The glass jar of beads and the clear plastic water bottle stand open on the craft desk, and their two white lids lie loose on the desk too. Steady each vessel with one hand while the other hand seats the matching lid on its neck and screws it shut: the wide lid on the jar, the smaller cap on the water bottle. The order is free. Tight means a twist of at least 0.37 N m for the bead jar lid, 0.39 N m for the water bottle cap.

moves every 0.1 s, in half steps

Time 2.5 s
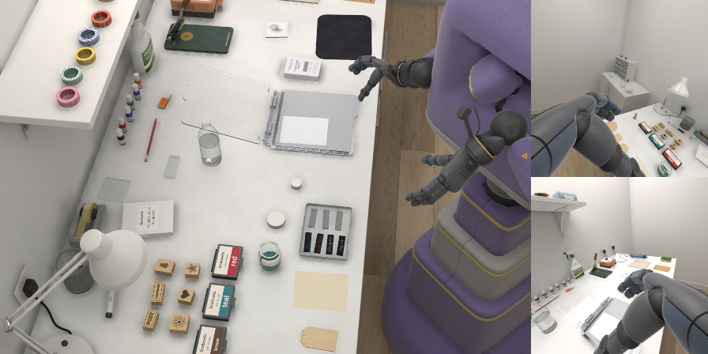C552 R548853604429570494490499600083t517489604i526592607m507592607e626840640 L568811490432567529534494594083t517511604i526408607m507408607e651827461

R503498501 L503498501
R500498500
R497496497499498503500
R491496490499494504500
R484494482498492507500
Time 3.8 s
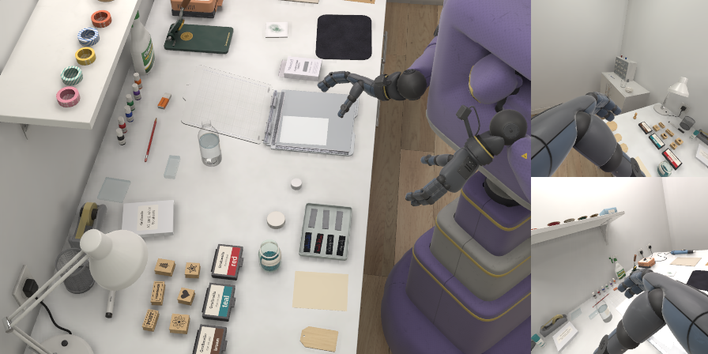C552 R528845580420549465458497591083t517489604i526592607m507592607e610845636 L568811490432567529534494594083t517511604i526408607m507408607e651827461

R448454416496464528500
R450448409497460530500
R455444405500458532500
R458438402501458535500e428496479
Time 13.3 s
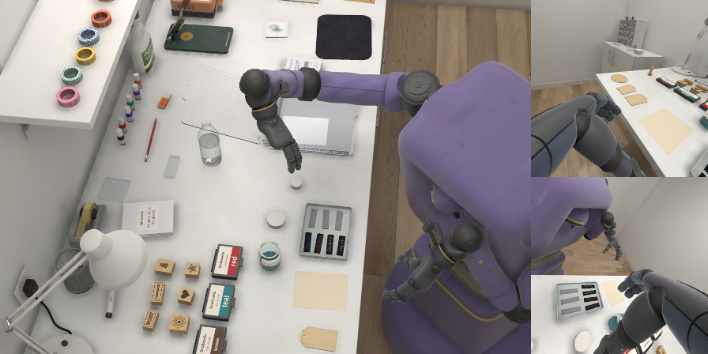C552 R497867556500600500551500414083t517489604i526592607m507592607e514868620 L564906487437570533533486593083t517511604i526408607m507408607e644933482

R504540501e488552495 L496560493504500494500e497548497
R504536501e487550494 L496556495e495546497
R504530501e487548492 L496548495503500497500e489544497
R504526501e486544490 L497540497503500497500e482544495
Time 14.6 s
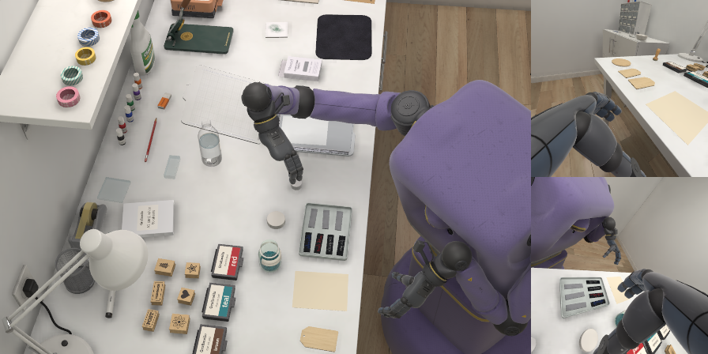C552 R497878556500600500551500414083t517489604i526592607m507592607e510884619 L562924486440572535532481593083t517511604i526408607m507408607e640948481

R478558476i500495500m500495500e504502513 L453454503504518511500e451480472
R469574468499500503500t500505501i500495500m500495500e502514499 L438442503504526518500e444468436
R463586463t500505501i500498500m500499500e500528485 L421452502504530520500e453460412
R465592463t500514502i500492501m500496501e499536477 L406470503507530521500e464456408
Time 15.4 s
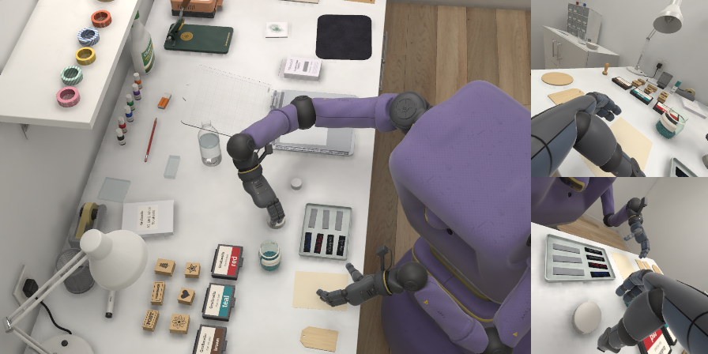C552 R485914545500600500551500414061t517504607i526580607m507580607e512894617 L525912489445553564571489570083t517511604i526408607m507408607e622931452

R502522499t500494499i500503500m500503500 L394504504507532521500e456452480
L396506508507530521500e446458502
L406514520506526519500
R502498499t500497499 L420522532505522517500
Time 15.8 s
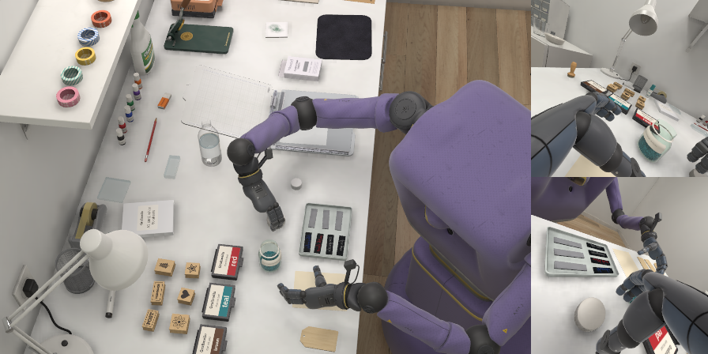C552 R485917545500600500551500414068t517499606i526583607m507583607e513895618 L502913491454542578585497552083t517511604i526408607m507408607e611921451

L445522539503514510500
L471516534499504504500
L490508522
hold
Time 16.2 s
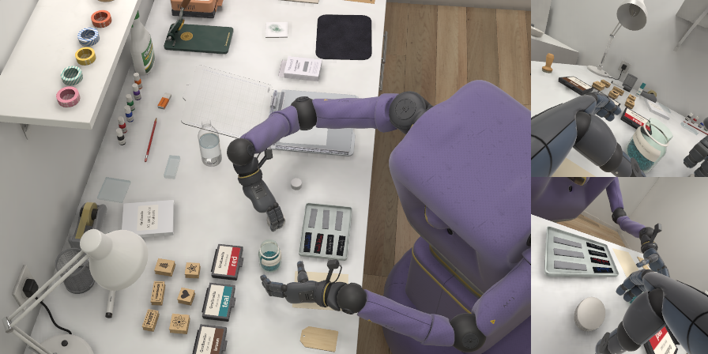C552 R485917545500600500551500414070t517498606i526583607m507583607e513895618 L494916497457539581588500547083t517511604i526408607m507408607e605919457

L503500503
hold
hold
hold
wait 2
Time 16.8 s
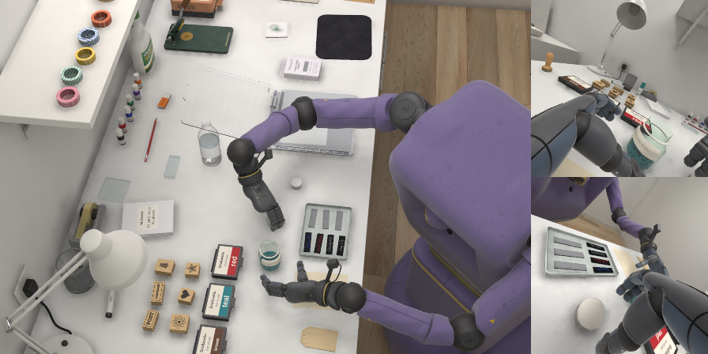C552 R485917545500600500551500414070t517498606i526583607m507583607e513895618 L494917498457539581588500547083t517511604i526408607m507408607e605919457

L506494500
hold
hold
hold
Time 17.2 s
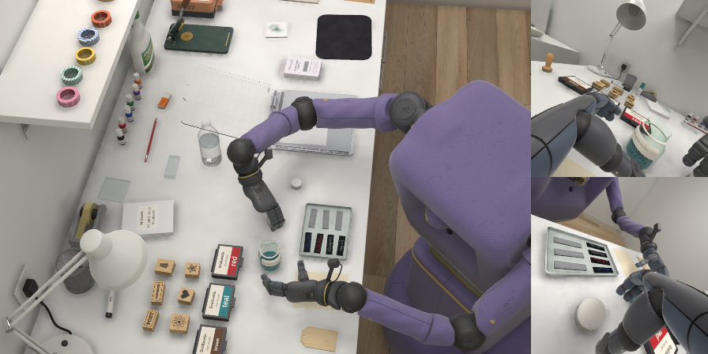C552 R485917545500600500551500414070t517498606i526583607m507583607e513895618 L494916498457539581588500547083t517511604i526408607m507408607e605919457

R514506506 L496504514
R525518513500498500500 L488512529
R527532519 L478516549e472484524
R524540515t500505500i500495500m500495500 L471516560e463468522
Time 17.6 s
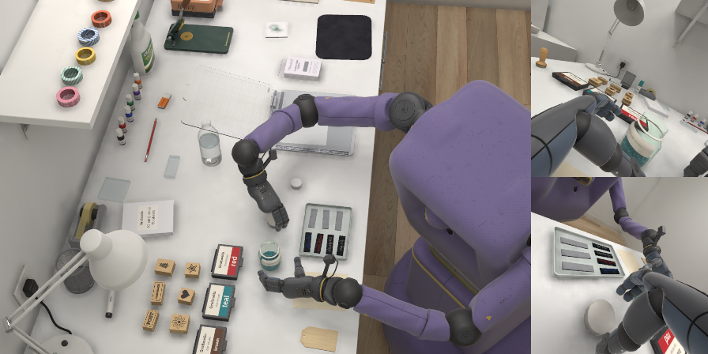C552 R489921547500600500552500415070t517498606i526583607m507583607e515897622 L491919504457539581588500547083t517511604i526408607m507408607e602918461

R516538510502500499500t500511500i500489500m500489500 L472508557500500500500e462466525
R508526504t500511500i500489500m500489500 L479502547t500496501i500505500m500505500e468472525
R504512501t500510500i500489500m500489500 L484498535e475476521
Rt500510500i500488500m500488500 L491498526i500505500m500505500e482482516
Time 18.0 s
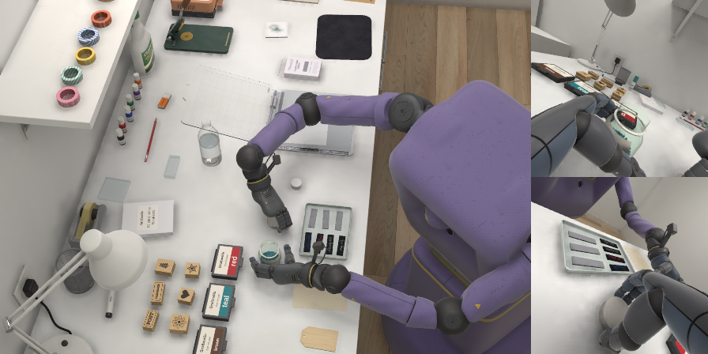C552 R491927548500600500552500415048t517508606i526572607m507572607e517898624 L486921514457539581588500547081t517508605i526412607m507412607e596912466

Rt500509500i500488500m500488500 L496498514t500493501i500505500m500505500e490490509
Rt500503499i500497499m500499499 Li500505500m500505500e495494504
Rt501516498i500491497m500496498 Lt500495500i500505500m500505500
Rt502529494i500483494m500492497 Lt500497500i500505500m500505500
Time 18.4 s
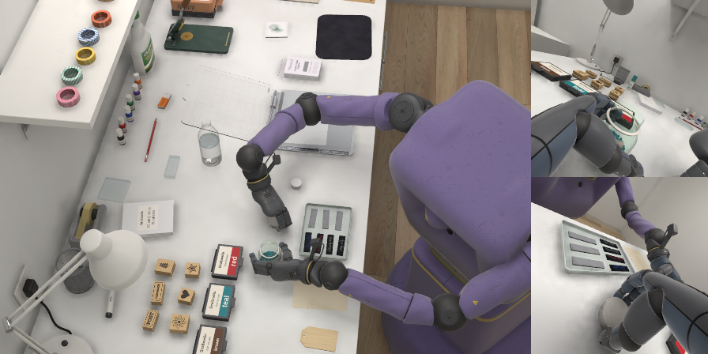C552 R491928548500600500552500415044t517509606i526569607m507569607e517898625 L485921516457539581588500547068t517501606i526417607m507417607e595911467

Rt502531493i500479494m500489498 L504496501t500497500i500505500m500505500
Rt502533492i500477493m500487497 Lt500496500i500505500m500505500
Li500505500m500505500
Lt500496500i500505500m500505500
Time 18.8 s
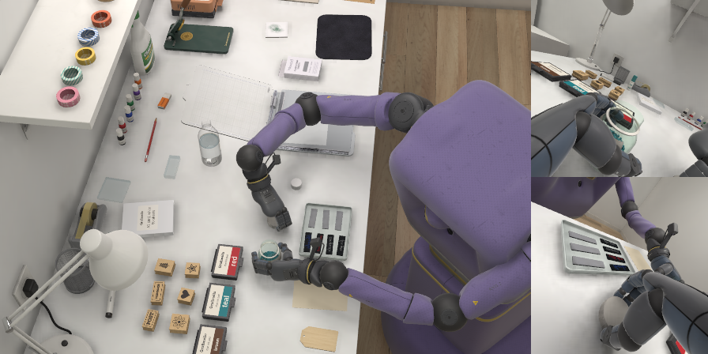C552 R491928548500600500552500415042t517510606i526568606m507568606e517898625 L485921516457539581588500547059t517498606i526423607m507423607e595911467

Lt500496500i500505500m500505500
L504496501i500505500m500505500
Lt500496500i500505500m500501500
R502496499 Lt500502500i500505500m500499500
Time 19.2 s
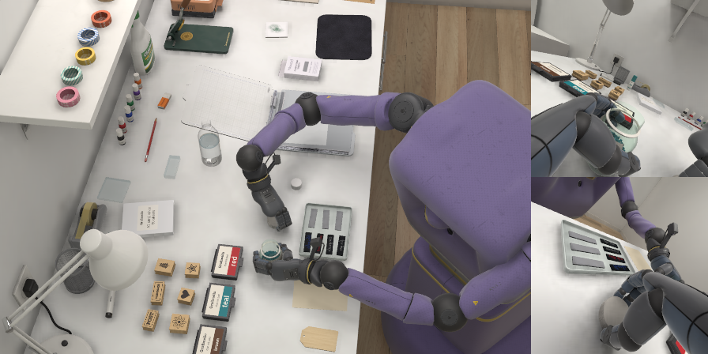C552 R491928548500600500552500415042t517510606i526568606m507568606e517898625 L485921516457539581588500547051t517494606i526428607m507428607e595911467

R502482499 Li500505500
R504460499
R503432495498496501500 Li500505500
R503412489500492500500 Li500505500
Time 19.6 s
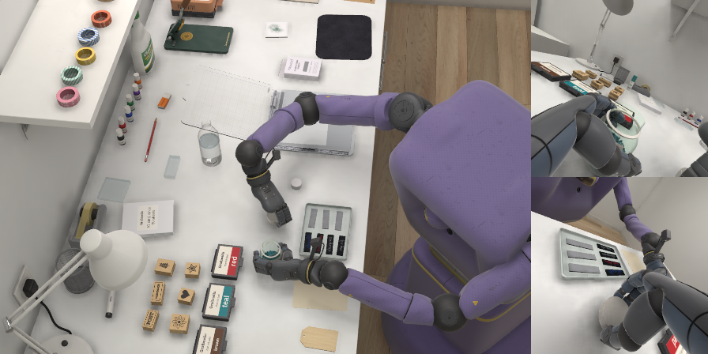C552 R490920548500600500553500415042t517510606i526568606m507568606e515896623 L485921516457539581588500547053t517497606i526429607m507429607e595911467

R502404479500488500500
R499408465501488502500
R498428440500488500500 Li500505500
R497450417500486500500 Li500502500
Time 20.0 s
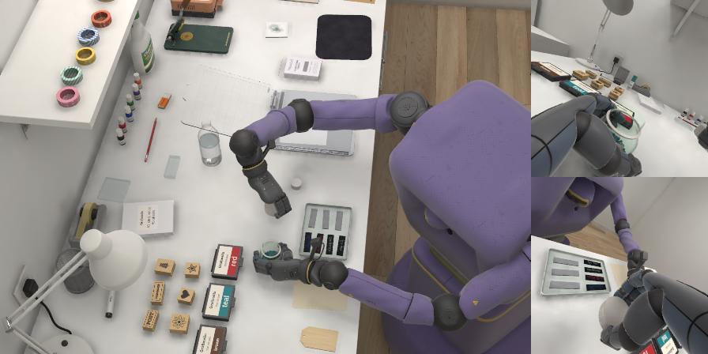C552 R490902540500600500560500420042t517510606i526568606m507568606e509891610 L485921516457539581588500547053t517497606i526429607m507429607e595911467

R493474406500486500500 L504498499499500503500t500488500i500509498m500505499
R492486404501488502500 L504498501497500505500t501475498i500517496m500509498
R495492405501490502500 L504500501496500508500t502468495i500522494m500512498e498494494
R497496419500490500500 L504500501496500508500m500512498
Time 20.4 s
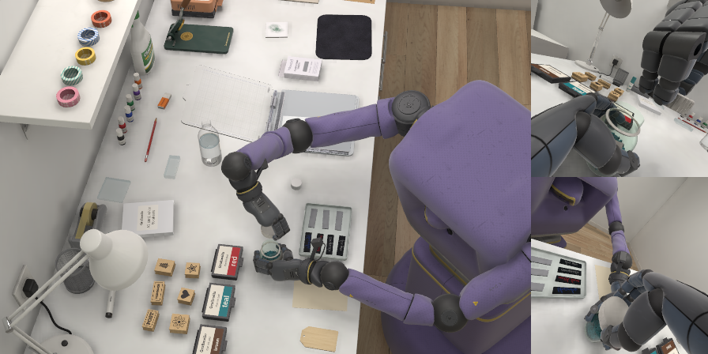C552 R487899519500600501567501426042t517510606i526568606m507568606e506886587 L485921516456539581588504547046t518492606i526430606m507430606e595911466

R497512453 Lt500470494i500524493m500516497
R499524484 Li500525493
R502518499t501532491 Lt498472495
Lm500514497
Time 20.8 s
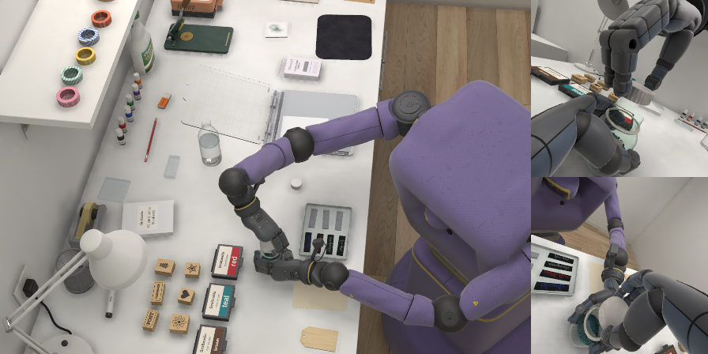C552 R487902513500600501569500428042t517510606i526568606m507568606e507886581 L485921516455539580588506547045t519491605i526431607m507431607e595911466

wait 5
Lt497471494
R501498502
hold
hold
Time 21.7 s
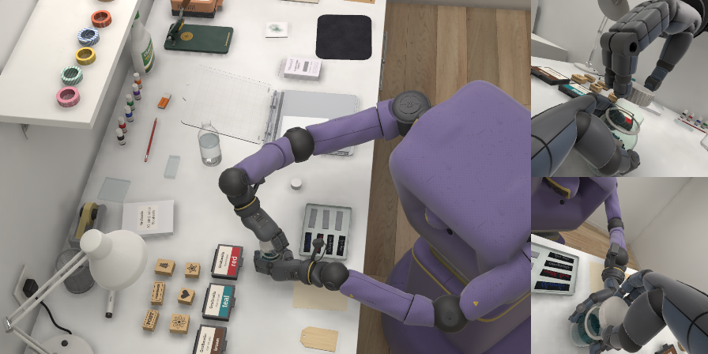C552 R486902513500600500569500428042t517511605i526568606m507568606e507886581 L485921516455539580588506547045t519491605i526431607m507431607e595911466

R504496499
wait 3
Lt496471494i500524492
hold
R503500503
R504508505
R504512507
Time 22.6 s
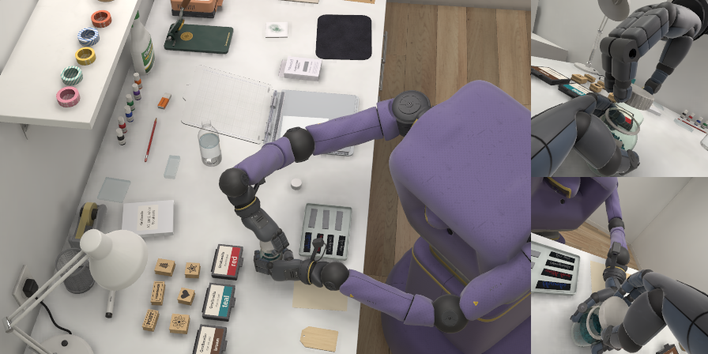C552 R487904514500600500569500428042t517511605i526568606m507568606e507887582 L485921516455539580588506547045t518491605i526431607m507431607e595911466

R505514509499500503500
R504510507
hold
hold
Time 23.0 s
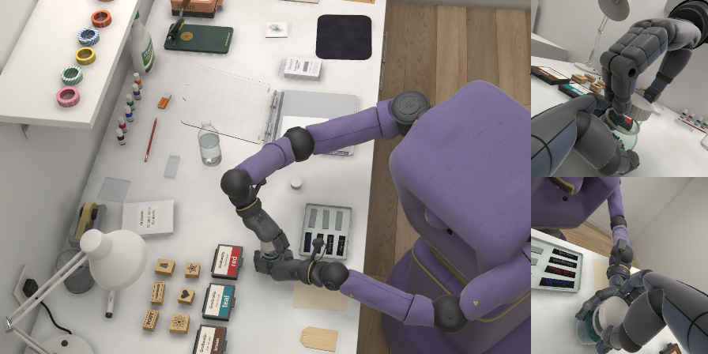C552 R487906515499600500569500428042t517511605i526568606m507568606e507889584 L485921516455539580588506547045t518491605i526431607m507431607e595911466

hold
R502498499 Lt495471494
R502502499
R502504499
R503504501
